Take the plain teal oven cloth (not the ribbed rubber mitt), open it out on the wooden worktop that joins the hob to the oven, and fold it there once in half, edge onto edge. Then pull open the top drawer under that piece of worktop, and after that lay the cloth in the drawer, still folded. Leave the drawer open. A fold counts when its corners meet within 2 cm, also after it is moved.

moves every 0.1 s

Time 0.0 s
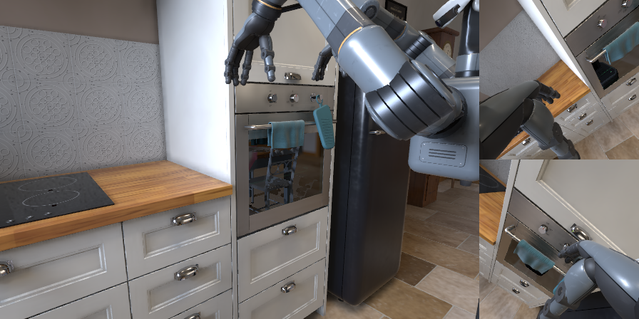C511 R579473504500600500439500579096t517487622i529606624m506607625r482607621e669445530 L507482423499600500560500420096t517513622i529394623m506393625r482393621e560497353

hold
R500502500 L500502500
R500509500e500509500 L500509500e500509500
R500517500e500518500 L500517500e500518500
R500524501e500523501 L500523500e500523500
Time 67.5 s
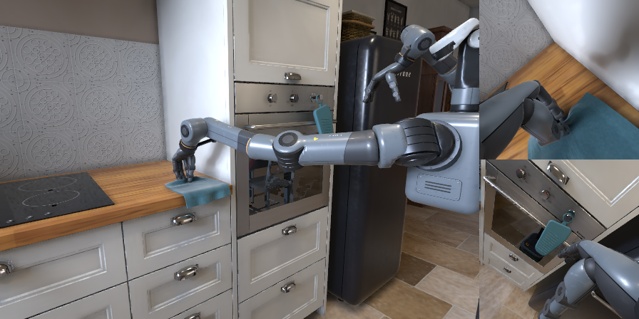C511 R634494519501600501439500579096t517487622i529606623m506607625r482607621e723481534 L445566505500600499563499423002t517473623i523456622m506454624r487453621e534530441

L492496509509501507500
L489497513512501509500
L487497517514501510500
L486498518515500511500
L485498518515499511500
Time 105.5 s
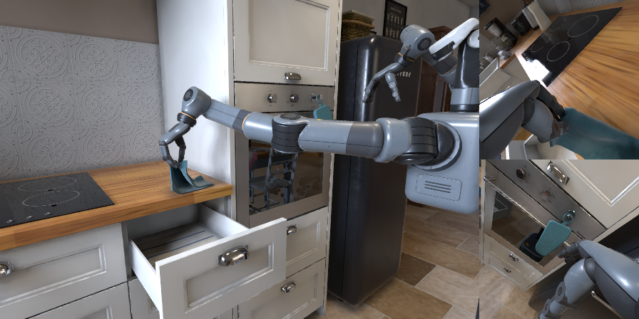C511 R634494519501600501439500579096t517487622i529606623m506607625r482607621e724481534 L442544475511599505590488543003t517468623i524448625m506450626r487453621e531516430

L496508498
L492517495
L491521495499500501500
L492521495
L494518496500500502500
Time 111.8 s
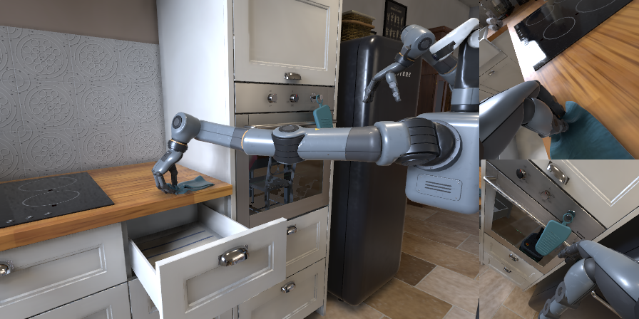C511 R634494519500600501439500579096t517487622i529606623m506607625r482607621e724481534 L437565473514596523580475554004t516467625i524446626m506447625r487452621e532524434

Lt501488497i499507498m500502499
Lt501483495i499510497m500503497
Lt502479493i499513496m500504497
hold
hold
L502492501498502501500
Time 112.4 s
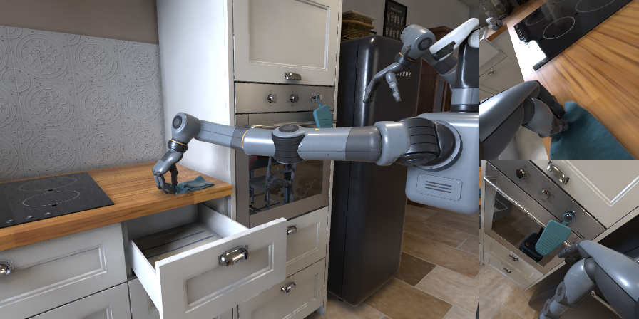C511 R634494519500600501439500579096t517487622i529606623m506607625r482607621e724481534 L437565473514596523580475554003t516465625i524446626m506447625r487452621e532524434

L504482502497503502500
L505476502497503503500
L506474501497503503500
L507471500497504502500
L507469500497504502500e499487491
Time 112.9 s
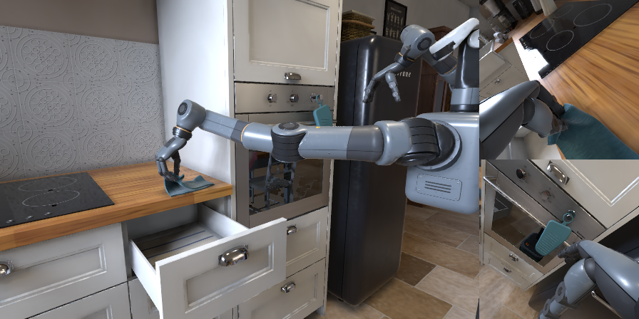C511 R634494519501600501439500579096t517487622i529606623m506607625r482607621e724481534 L440553474511598517584482551002t516465625i524446626m506447625r487452621e531522429

L507468500497505502500
L506469499498505502500
L504480499499503502500
L502492500
hold
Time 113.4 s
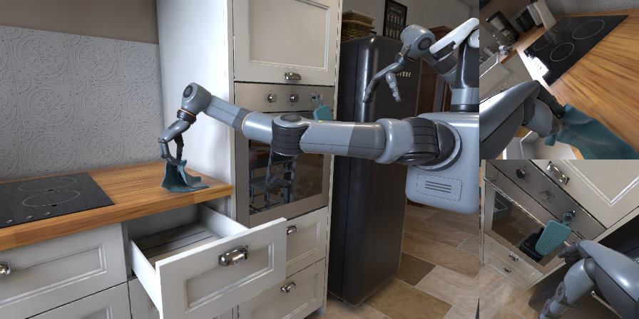C511 R634494519501600501439500579096t517487622i529606623m506607625r482607621e724481534 L442541473509599513588486546002t516465625i524446626m506447625r487452621e530517426

hold
hold
hold
hold
hold
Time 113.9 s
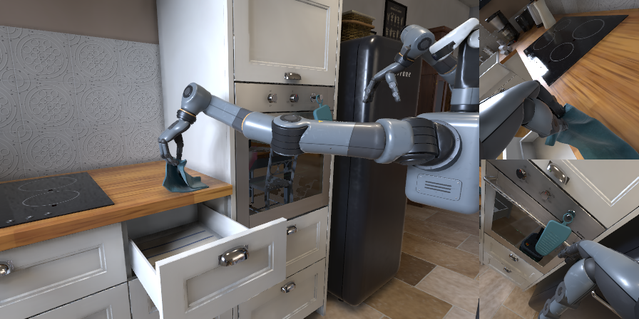C511 R634494519501600501439500579096t517487622i529606623m506607625r482607621e724481534 L442541473509599513588486546002t516465625i524446626m506447625r487452621e530517426

hold
hold
hold
hold
hold
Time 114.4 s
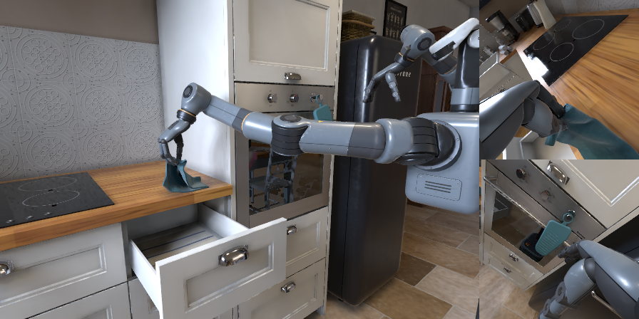C511 R634494519501600501439500579096t517487622i529606623m506607625r482607621e724481534 L442541473509599513588486546002t516465625i524446626m506447625r487452621e530517426

L496511499499499501500
L491522497498498503500
L490528497498497504500
L491526498498497504500
L493523499498498503500
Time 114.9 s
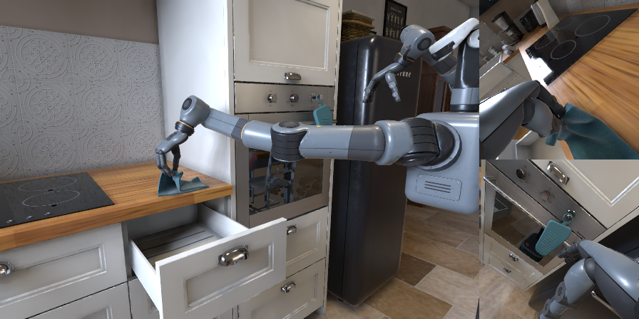C511 R634494519501600501439500579096t517487622i529606623m506607625r482607621e724481534 L438552472504599510586492550002t516465625i524446626m506447625r487452621e530522426

L495521499499498503500
L498519501499498503500
L499519501499498502500
L500518501499498502500
L500517501499498502500
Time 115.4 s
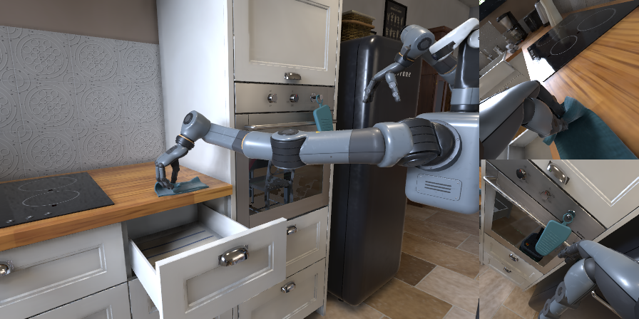C511 R634494519501600501439500579096t517487622i529606623m506607625r482607621e724481534 L437562472499600508585497553002t516465625i524446626m506447625r487452621e530527426

L500510501499499501500
L500504500
hold
hold
L499499501500500501500
